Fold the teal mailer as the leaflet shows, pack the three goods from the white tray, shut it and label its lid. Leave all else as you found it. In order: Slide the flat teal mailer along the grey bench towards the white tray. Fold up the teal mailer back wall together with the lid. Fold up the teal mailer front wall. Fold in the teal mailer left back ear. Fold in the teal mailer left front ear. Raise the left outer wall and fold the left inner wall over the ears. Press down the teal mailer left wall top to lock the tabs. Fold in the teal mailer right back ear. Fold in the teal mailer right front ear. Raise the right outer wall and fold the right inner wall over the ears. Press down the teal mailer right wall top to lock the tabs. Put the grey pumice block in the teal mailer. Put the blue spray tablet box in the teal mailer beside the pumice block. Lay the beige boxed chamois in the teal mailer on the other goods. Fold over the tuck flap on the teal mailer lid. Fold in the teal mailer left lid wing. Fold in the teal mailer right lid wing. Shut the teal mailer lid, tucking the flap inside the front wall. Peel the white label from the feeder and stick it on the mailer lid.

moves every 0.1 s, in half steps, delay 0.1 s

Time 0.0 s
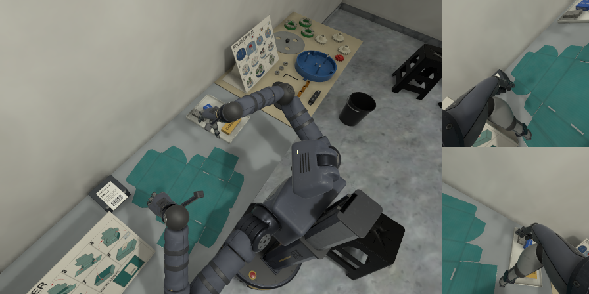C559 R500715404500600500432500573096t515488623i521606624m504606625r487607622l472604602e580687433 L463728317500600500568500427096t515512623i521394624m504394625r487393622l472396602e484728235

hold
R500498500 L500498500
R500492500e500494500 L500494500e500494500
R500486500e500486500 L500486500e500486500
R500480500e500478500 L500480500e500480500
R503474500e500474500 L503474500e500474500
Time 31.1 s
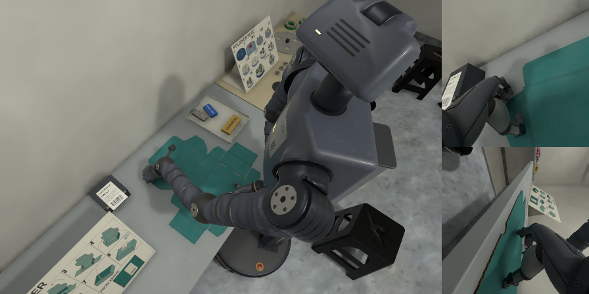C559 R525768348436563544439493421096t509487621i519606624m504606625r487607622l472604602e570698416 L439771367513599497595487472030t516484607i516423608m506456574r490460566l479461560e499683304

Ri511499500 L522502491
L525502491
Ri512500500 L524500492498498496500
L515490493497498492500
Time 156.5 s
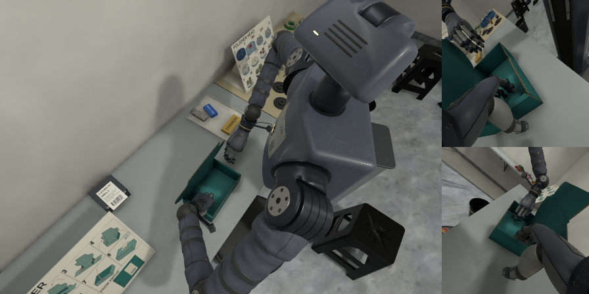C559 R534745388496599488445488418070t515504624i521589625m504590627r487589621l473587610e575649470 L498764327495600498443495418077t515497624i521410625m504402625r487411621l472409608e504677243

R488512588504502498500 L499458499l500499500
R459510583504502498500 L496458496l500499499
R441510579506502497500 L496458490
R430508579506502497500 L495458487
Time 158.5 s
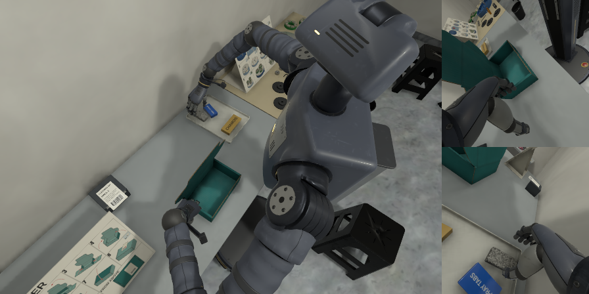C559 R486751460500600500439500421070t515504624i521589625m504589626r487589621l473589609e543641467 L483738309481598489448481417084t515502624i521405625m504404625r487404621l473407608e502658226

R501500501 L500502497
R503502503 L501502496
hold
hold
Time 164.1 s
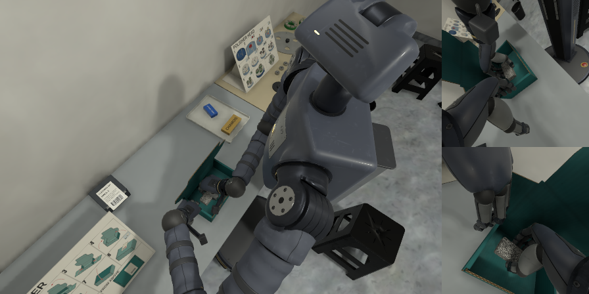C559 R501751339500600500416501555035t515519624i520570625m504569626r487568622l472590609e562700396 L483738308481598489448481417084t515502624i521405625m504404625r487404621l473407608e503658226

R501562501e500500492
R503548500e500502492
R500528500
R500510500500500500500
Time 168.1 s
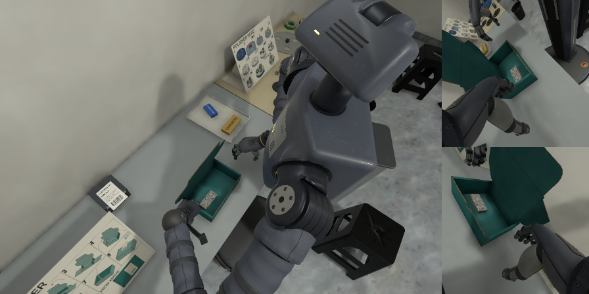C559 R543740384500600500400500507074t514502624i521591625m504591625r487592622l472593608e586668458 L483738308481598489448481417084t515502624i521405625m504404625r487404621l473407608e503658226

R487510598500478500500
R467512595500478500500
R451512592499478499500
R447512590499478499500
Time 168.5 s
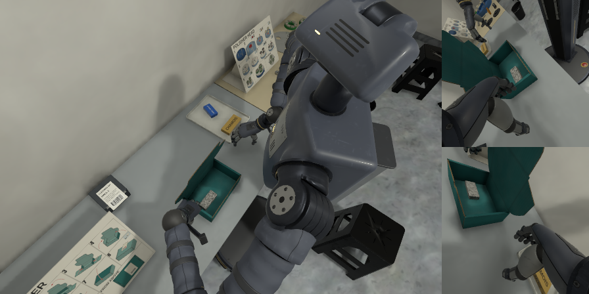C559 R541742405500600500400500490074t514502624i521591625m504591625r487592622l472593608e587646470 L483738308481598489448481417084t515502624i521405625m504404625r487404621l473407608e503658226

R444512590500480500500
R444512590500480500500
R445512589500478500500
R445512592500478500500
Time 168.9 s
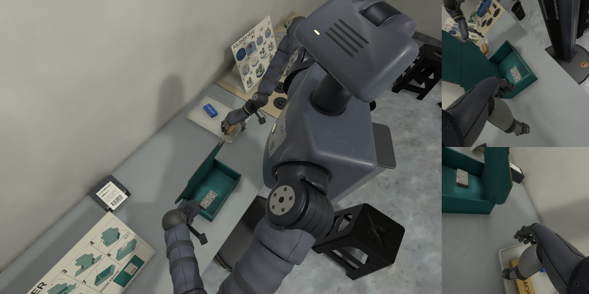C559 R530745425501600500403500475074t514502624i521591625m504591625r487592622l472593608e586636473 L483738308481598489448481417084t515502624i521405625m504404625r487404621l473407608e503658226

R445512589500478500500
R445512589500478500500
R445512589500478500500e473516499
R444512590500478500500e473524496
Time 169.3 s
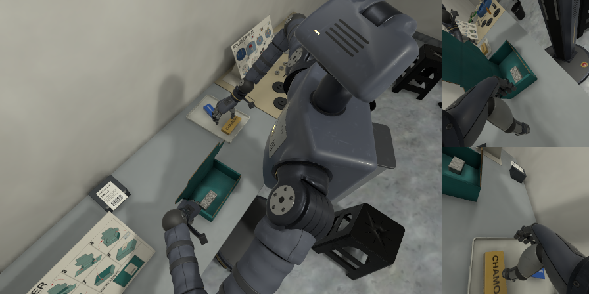C559 R518748444501600500409501459074t514502624i521591625m504591625r487592622l472593608e582635474 L483738308481598489448481417084t515502624i521405625m504404625r487404621l473407608e503658226

R450516590500480500500e467532494
R444510590500480503500 L500500500
R448512589500478500500
R465508560501484499500
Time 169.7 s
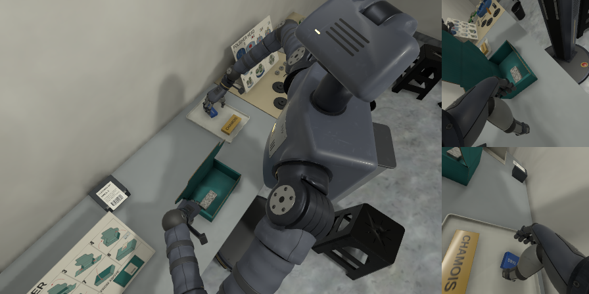C559 R506750464500600499416500445074t514502624i521591625m504591625r487592622l472593608e575642472 L483738308481598489448481417084t515502624i521405625m504404625r487404621l473407608e503658226

R486504523
hold
hold
hold
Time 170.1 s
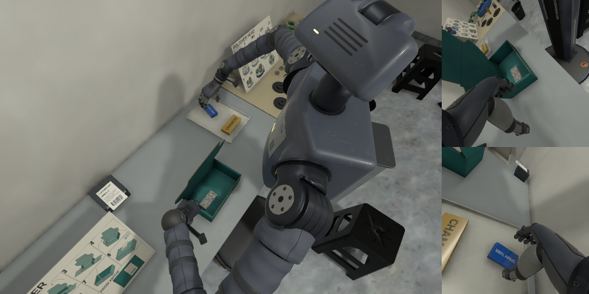C559 R502751472501600500420500439074t514502624i521591625m504591625r487592622l472593608e569646471 L483738308481598489448481417084t515502624i521405625m504404625r487404621l473407608e503658226

hold
R500530500500502500500t501505500i500494500m500495500r500496500l500496501
R500556500
R500564497m500495500r500496500l500496501
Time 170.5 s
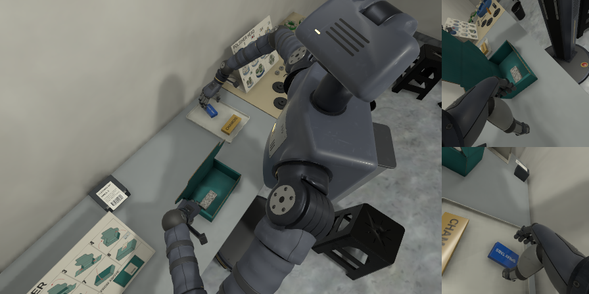C559 R502754472501600500420501440072t515503624i521590625m504590626r487592622l473592608e569647470 L483738308481598489448481417084t515502624i521405625m504404625r487404621l473407608e503658226

R500556500t500505500i500495500m500495500r500496500l500494500
R501534499t500505500i500495500m500495500r500496500l500494500
R500512500i500495500m500495500r500496500l500495500
Rt500504500i501495500m500495500r500495500l500495500
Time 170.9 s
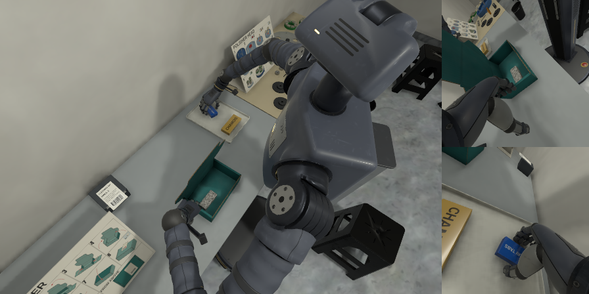C559 R502765471501600500420500440059t515509624i520582625m504583626r487586622l473584609e564657466 L483738308481598489448481417084t515502624i521405625m504404625r487404621l473407608e503658226

Rt500504500i501495500m500495500r500495500l500494500
Rt500504500i500495500m500495500r500495500
Rt500504500i500495500m500495500r500495500l500495500
Rt500504500i500495500m500495500r500495500l500494500
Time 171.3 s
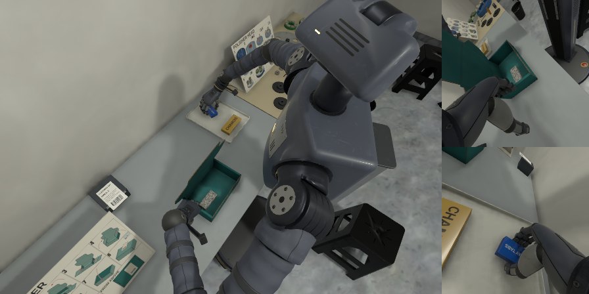C559 R502765472501600500420500440048t515514624i521576625m504577626r488580622l473578609e564657466 L483738308481598489448481417084t515502624i521405625m504404625r487404621l473407608e503658226

Rt500504500i500495500m500495500r500494500
Rt500499500i500501500m500494500r500494500l500495500
Rt500503500i500499500m500499500r500492500
Rt500509499i500497499m500499499
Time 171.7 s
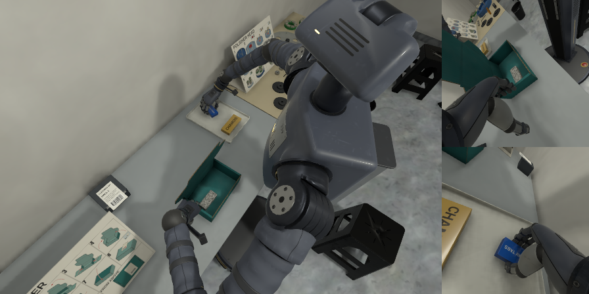C559 R502765472501600500420500440043t515515625i521573625m504573626r488574622l472572609e564657466 L483738308481598489448481417084t515502624i521405625m504404625r487404621l473407608e503658226

R500498500t501516498i500493499m500499499
Rt500517498i500493499m500497499r500497499
Rt500516497i500492499m500495499r500496499l500498500
Ri499491498
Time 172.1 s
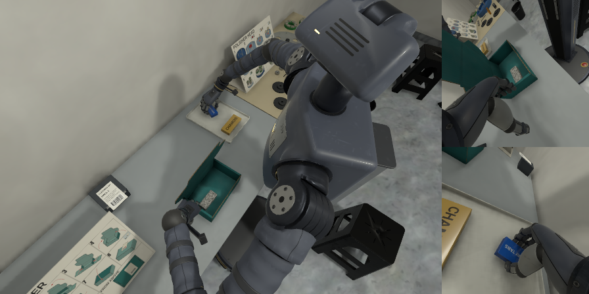C559 R502765472501600500420501440040t516517625i521573625m504572625r487571623l472570609e564657466 L483738308481598489448481417084t515502624i521405625m504404625r487404621l473407608e503658226

hold
R503484494r501496499
R507456487
R518440470500506500500
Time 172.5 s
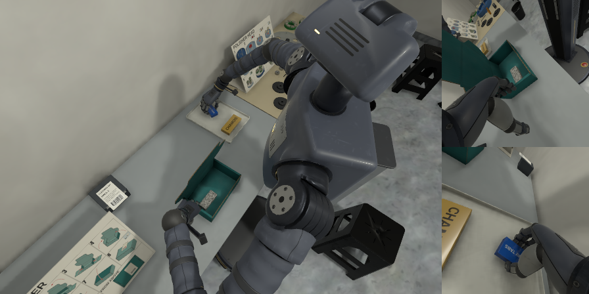C559 R502764471501600500420501440040t516517624i521572625m504571625r487570622l472568609e565656466 L483738308481598489448481417084t515502624i521405625m504404625r487404621l473407608e503658226

R530442448500516500500
R541454428499524501500
R548462416499528501500
R550466407499528499500t498516498i500492499
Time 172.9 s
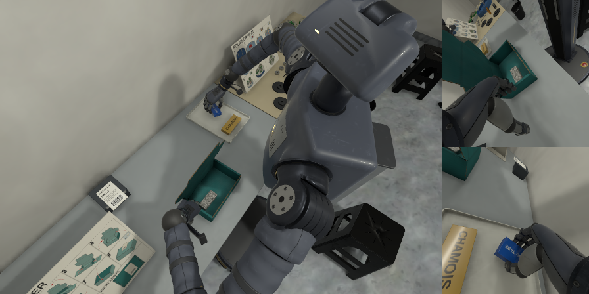C559 R508752461500600500414500449040t516517624i521572625m504571625r487570622l472568609e575642472 L483738308481598489448481417084t515502624i521405625m504404625r487404621l473407608e503658226

R549466406499526499500
R547466407499526501500
R550468407500526500500
R550468407500526500500
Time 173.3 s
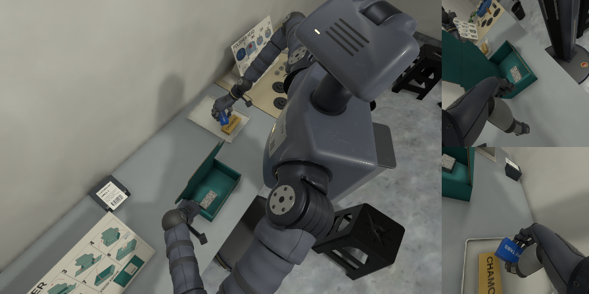C559 R518745442500600500405500468040t515517625i521572625m504571625r487570622l472568609e582633474 L483738308481598489448481417084t515502624i521405625m504404625r487404621l473407608e503658226

R549468408500526500500
R552468408500528500500
R550468407500528500500
R546470408500526500500
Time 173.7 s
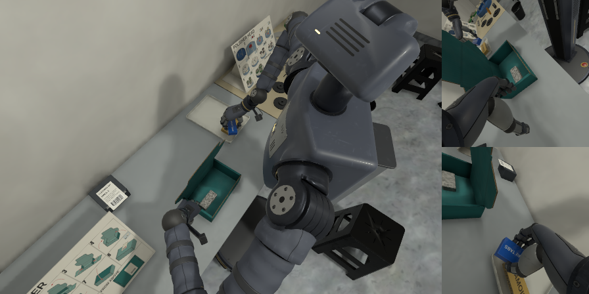C559 R529738422500600500401500487040t515517625i521571625m504571625r487570622l472568609e584633474 L483738308481598489448481417084t515502624i521405625m504404625r487404621l473407608e503658226

R545476410500526500500
R538488409500526500500
R526502409500528500500e468614458
R508520408500528500500
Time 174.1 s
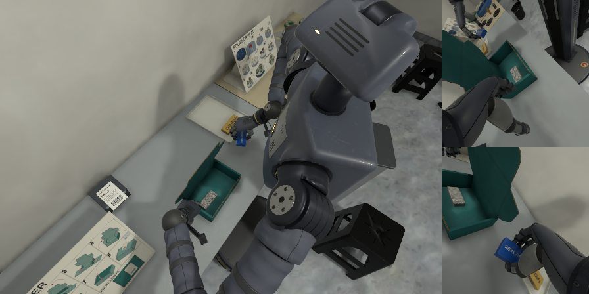C559 R538733402500600499400500507040t515517625i521571625m504571625r487570622l472568609e581648470 L483738308481598489448481417084t515502624i521405625m504404625r487404621l473407608e503658226

R488534411501526499500
R467534413501526499500
R449526418500528500500e457600406
R436516419500528500500e451584403
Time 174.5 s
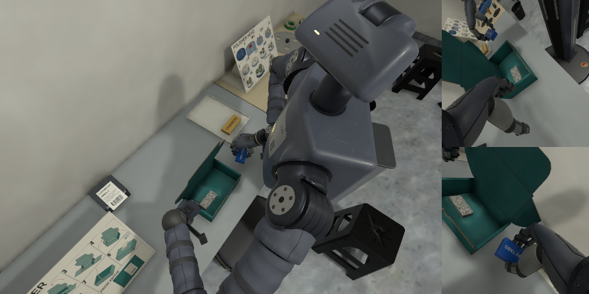C559 R536739382500600500404500527040t515517625i521571625m504571625r487570622l472568609e574674454 L483738308481598489448481417084t515502624i521405625m504404625r487404621l473407608e503658226

R425508422500526500500e448570401
R425510428500526500500e453558402
R432518438500526500500e460546406
R448534450500520500500e472532426
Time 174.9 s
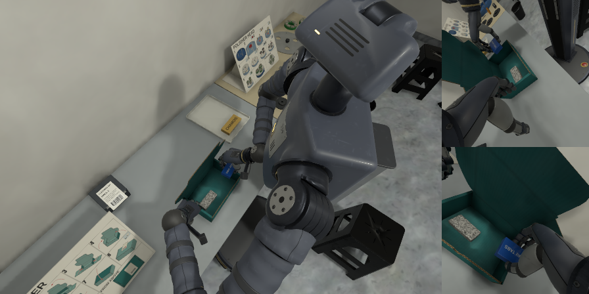C559 R521742366500600499411500546040t515517625i521571625m504571625r487570622l472568609e563690433 L483738308481598489448481417084t515502624i521405625m504404625r487404621l473407608e503658226

R467554468500510500500e486518451
R484568485e498510473
R496574496e504506484
R500568500e505506489
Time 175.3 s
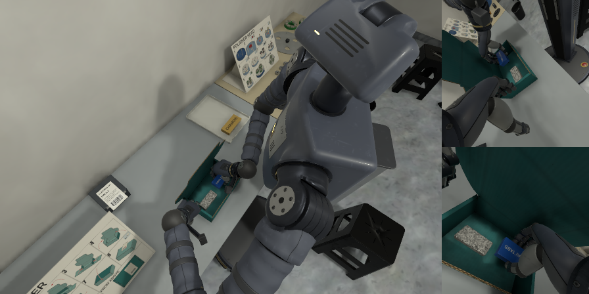C559 R513753358500600500416501555040t515517625i521571625m504571625r487570622l472568609e559695421 L483738308481598489448481417084t515502624i521405625m504404625r487404621l473407608e503658226

R500556500e504504490
R500536500e501502493
R501516501
hold
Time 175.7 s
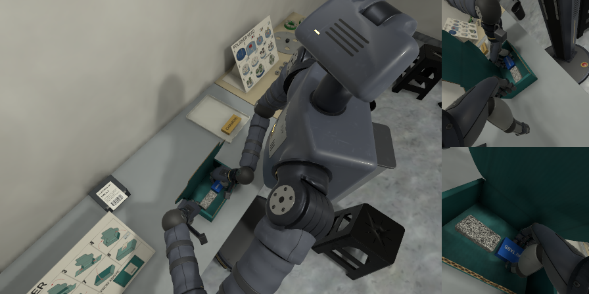C559 R513765358500600500416500555040t515517625i521571625m504571625r487570622l472568609e560696419 L483738308481598489448481417084t515502624i521405625m504404625r487404621l473407608e503658226

hold
Rt499508499i500496500m500498500r500498499
Rt499500500i500499500m500499500r500500501
Rt500498500i500501500m500501500r500502500l500502500
Rt500497500i500503500m500503500r500503500l500503500
Rt500497500i500504500m500504500r500504499l500505500
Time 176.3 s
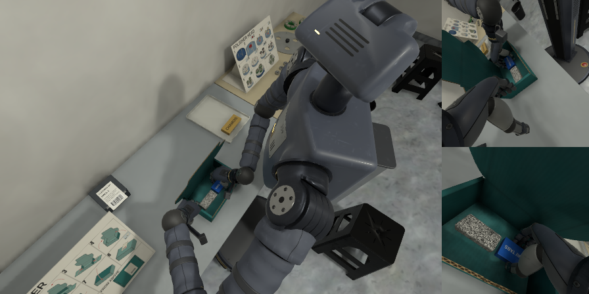C559 R513765358500600499416500555042t515515625i521572626m504572626r487571623l472568609e560696419 L483738308481598489448481417084t515502624i521405625m504404625r487404621l473407608e503658226

Rt500494500i500509500m500509500r500511499l500512500
Rt500487499i500516499m500516499r500518499l500521499
Rt500483499i500521499m500521499r500521500l499524497
Rt500487500r500516500l500516496
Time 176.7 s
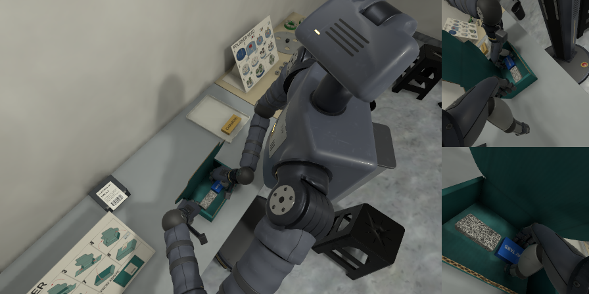C559 R513765358500600500416500555058t515508625i521582626m504582626r487582622l472582609e560696419 L483738308481598489448481417084t515502624i521405625m504404625r487404621l473407608e503658226

Ri500508500
Rt500499500
hold
Rl500501500
hold
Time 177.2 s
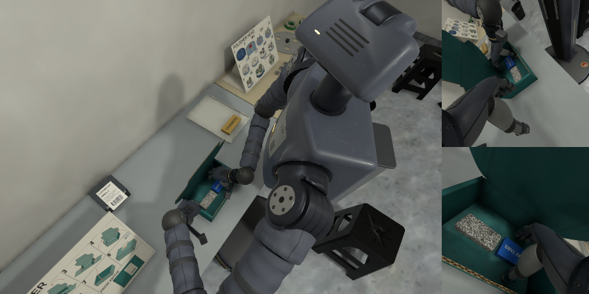C559 R513765358500600500416500555086t515496624i521597625m504597625r487598622l472598606e560696419 L483738308481598489448481417084t515502624i521405625m504404625r487404621l473407608e503658226

R500482500
R500454500
R503432503
R510422510e498492526
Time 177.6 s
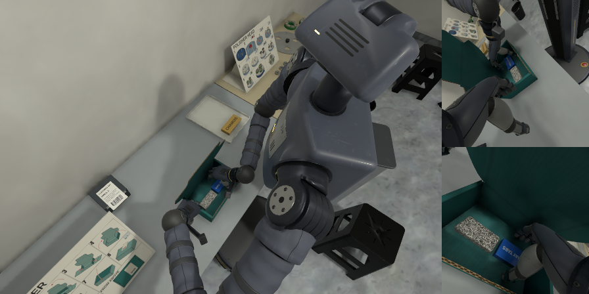C559 R513761358500600500416500555086t515496624i521597625m504597625r487598622l472598606e560696420 L483738308481598489448481417084t515502624i521405625m504404625r487404621l473407608e503658226

R525430524e506488537
R543446541e522482549
R559462557e538476561
R571474568e550468570
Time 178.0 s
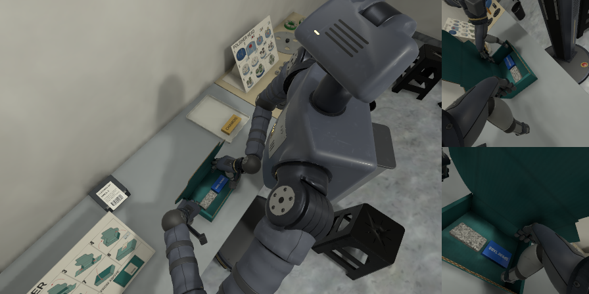C559 R518746363500600499416500555086t515496624i521597625m504597625r487598622l472598606e562693427 L483738308481598489448481417084t515502624i521405625m504404625r487404621l473407608e503658226

R574484573e554460574
R568488576e550450575
R553494581e541442575
R530500587500502500500e531432574
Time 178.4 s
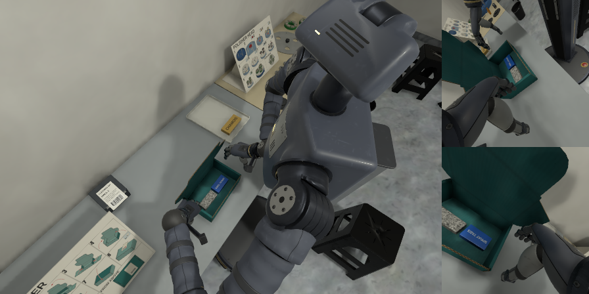C559 R533742378500600499416500554086t515496624i521597625m504597625r487598622l472598606e573684443 L483738308481598489448481417084t515502624i521405625m504404625r487404621l473407608e503658226

R511508596e523426572
R495514601e518420567
R487516604e515420559
R485516605e512420551
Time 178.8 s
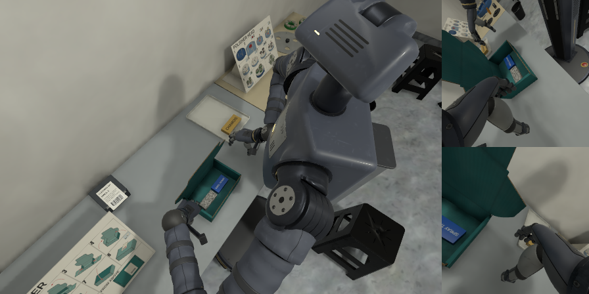C559 R537743398500600499417500555086t515496624i521597625m504597625r487598622l472598606e579669459 L483738308481598489448481417084t515502624i521405625m504404625r487404621l473407608e503658226

R485518605
R485518605
R485518605
R485516605
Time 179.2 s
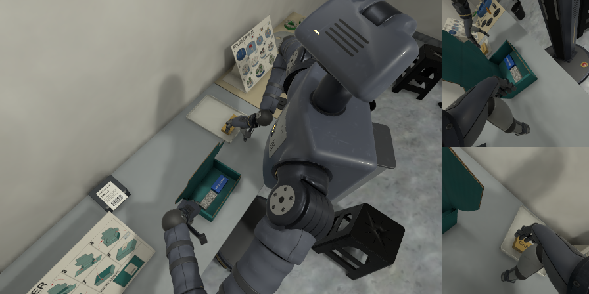C559 R534747421500600499417501555086t515496624i521597625m504597625r487598622l472598606e582652468 L483738308481598489448481417084t515502624i521405625m504404625r487404621l473407608e503658226

R484516604500502500500
R484516604
R489512581
R495506540
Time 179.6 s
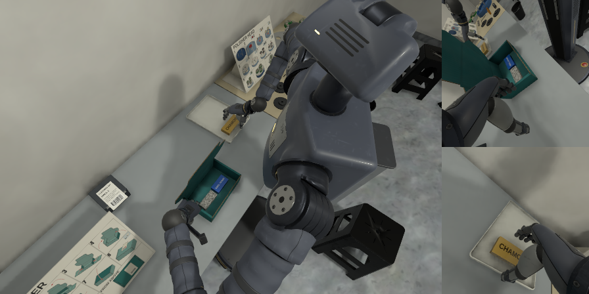C559 R531751444500600499417501556086t515496624i521597625m504597625r487598622l472598606e584642472 L483738308481598489448481417084t515502624i521405625m504404625r487404621l473407608e503658226

hold
hold
hold
hold
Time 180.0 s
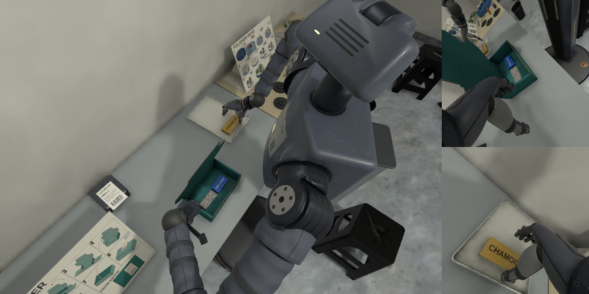C559 R530752449500600499417501556086t515496624i521597625m504597625r487598622l472598606e585640472 L483738308481598489448481417084t515502624i521405625m504404625r487404621l473407608e503658226

hold
hold
R501500499
hold
hold
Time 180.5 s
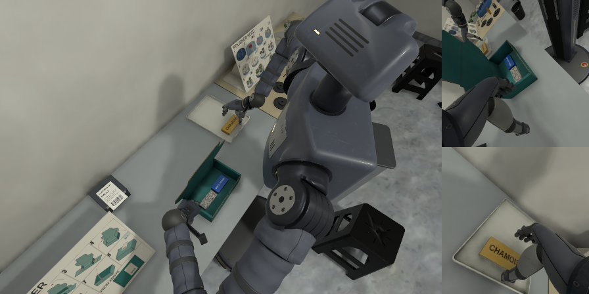C559 R530752449500600499417501556086t515496624i521597625m504597625r487598622l472598606e585640472 L483738308481598489448481417084t515502624i521405625m504404625r487404621l473407608e503658226

hold
R499530499t500505500i500495500m500494500r500495500l501496502
R500558497500498500500e481546488
R501566496t500505500i500495500
R499554499t500505500i500495500m500495500r500495500l500496502
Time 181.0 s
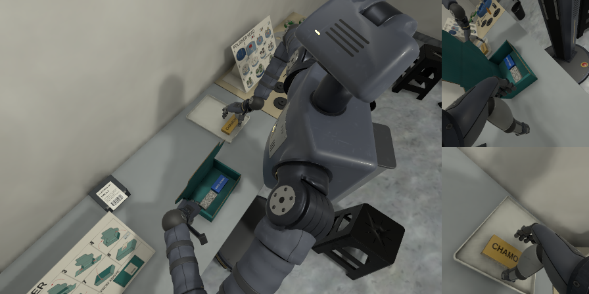C559 R531758448500600499417501555078t515500624i521593625m504593625r487594622l472596607e583645471 L483738308481598489448481417084t515502624i521405625m504404625r487404621l473407608e503658226

R500534500t500505500i500495500m500495500r500495500l500496502
Rt500505500i500495500m500495500r500495500
Rt500505500i500495500m500495500r500495500l500496501
Rt500505500i500495500m500495500r500495500l500495500
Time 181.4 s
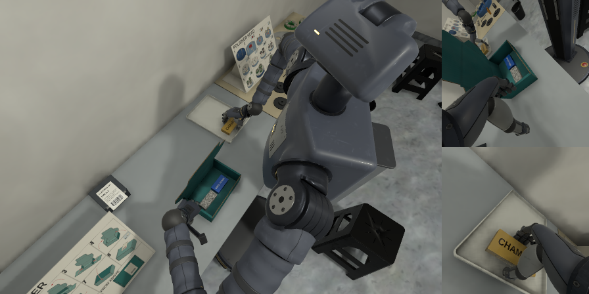C559 R530766448500600499417501555067t515505624i521588625m504587625r487589622l473590609e581651469 L483738308481598489448481417084t515502624i521405625m504404625r487404621l473407608e503658226

Rt500504500i500495500m500495500r500495500l500497500
Rt500504500i500495500m500495500r500495500l499500499
Rt500504500i500495500m500495500r500495500l499503498
Rt500504500i500495500m500495500r500495500
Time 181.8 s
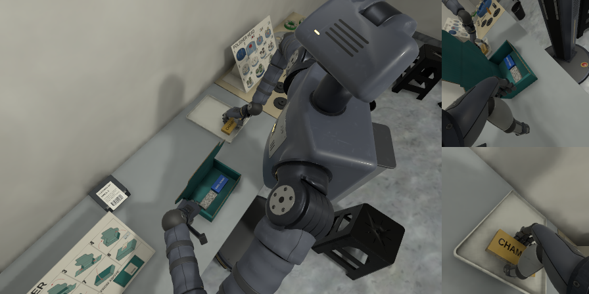C559 R530766448500600499417501555056t515510624i521582625m504582625r487583622l474582611e581651469 L483738308481598489448481417084t515502624i521405625m504404625r487404621l473407608e503658226

Rt500499500i500495500m500495500r500495500
Rt500503500i500499500m500501500r500495500l499508498
Rt500510500i500497500m500500499
Rt501517498i500496499m500500499
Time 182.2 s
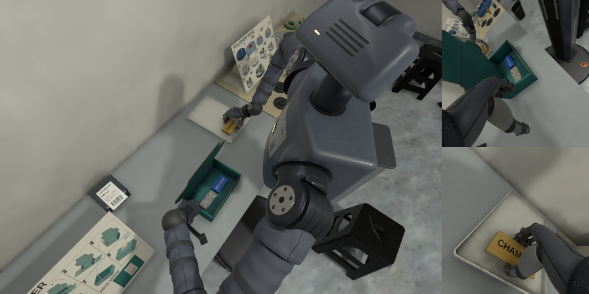C559 R530766448500600499417501555053t515510624i521578625m504578625r487577622l473584611e581651469 L483738308481598489448481417084t515502624i521405625m504404625r487404621l473407608e503658226

R501498501i500494499m500497499
Rt500515498i500492499m500495500
R500500500i500491499
hold
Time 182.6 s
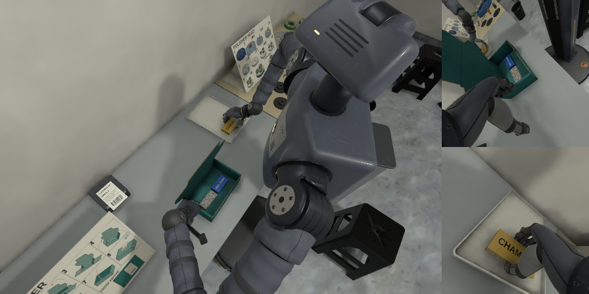C559 R530765448500600499417501555050t516514624i521579625m504579625r487578622l472590609e581651469 L483738308481598489448481417084t515502624i521405625m504404625r487404621l473407608e503658226

R500484494
R501456484t499514498r500497499
R505442466
R510448438
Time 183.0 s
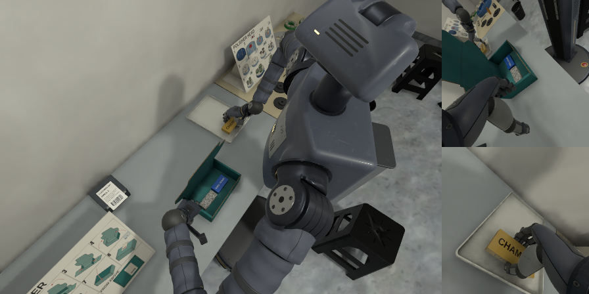C559 R530761447500600499417501555050t516514624i521579625m504578625r487578622l472590609e582648470 L483738308481598489448481417084t515502624i521405625m504404625r487404621l473407608e503658226

R512460415
R515470401
R515474395e487546482
R515474392e484554476
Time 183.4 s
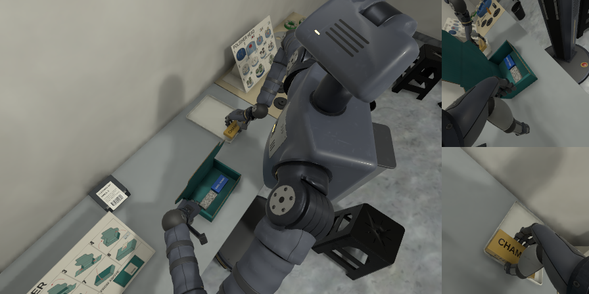C559 R533752430500600499417500555050t516514624i521578625m504578625r487578622l472590609e583650469 L483738308481598489448481417084t515502624i521405625m504404625r487404621l473407608e503658226

R515474392e485562469
R516474394e488570461
R516474394e488574452
R515474392e487578441
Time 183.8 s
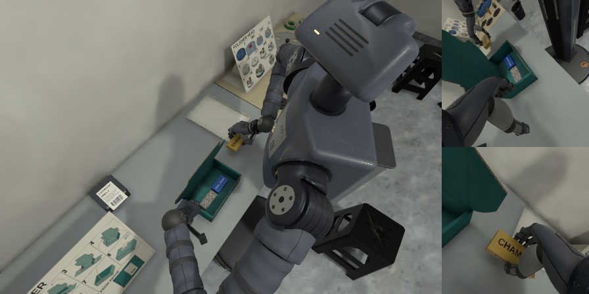C559 R536746407500600499417500555050t516514624i521578625m504578625r487578622l472590609e580663463 L483738308481598489448481417084t515502624i521405625m504404625r487404621l473407608e503658226

R506478395e484580432
R491484400e477578426
R470490404500498500500e466572420
R449496412e456562419
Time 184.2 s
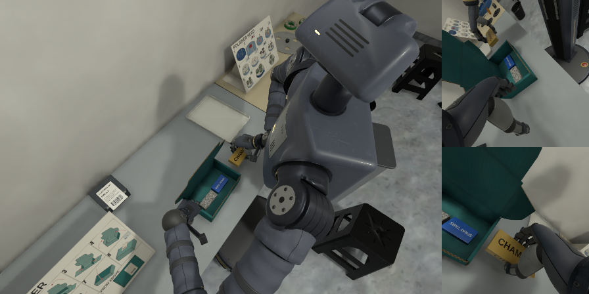C559 R537741385500600499417500555050t516514624i521578625m504578625r487578622l472590609e576680449 L483738308481598489448481417084t515502624i521405625m504404625r487404621l473407608e503658226

R436502417t498514498r501497500e449554418
R428504420e444544416
R425504420e442536416
R425504420e442528416
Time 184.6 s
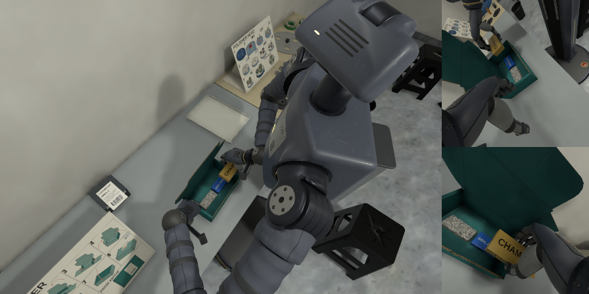C559 R524742366500600500416500555050t515514624i521578625m504578625r488578622l472590609e565692431 L483738308481598489448481417084t515502624i521405625m504404625r487404621l473407608e503658226

R433514428e453520425
R448530445e466512440
R465546464e482506458
R480558481e495504473
